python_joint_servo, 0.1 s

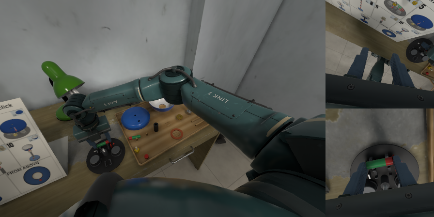R joints 84 -7 -102 66 -92 77 -113, 451 106 33, 1 0 -100, 13 -99 0, 49. L joints 107 72 -79 108 104 -113 62, 383 360 301, 1 0 -100, 39 -92 0, 42. Torso joints 321. Base. Head -22 45. Camera 105 -30 502, 66 -26 -71, -37 -93 0
right.servo_j([1.462, -0.127, -1.784, 1.160, -1.598, 1.342, -1.967])
right.gripper.move(0.049)
left.servo_j([1.867, 1.261, -1.379, 1.887, 1.814, -1.979, 1.083])
left.gripper.move(0.042)
torso.move(0.321)
base.move(0.000, 0.000, 0.000)
head.move(-0.380, 0.784)

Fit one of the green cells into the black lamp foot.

right.servo_j([1.462, -0.126, -1.783, 1.160, -1.598, 1.342, -1.969])
right.gripper.move(0.039)
left.servo_j([1.866, 1.262, -1.380, 1.888, 1.814, -1.978, 1.083])
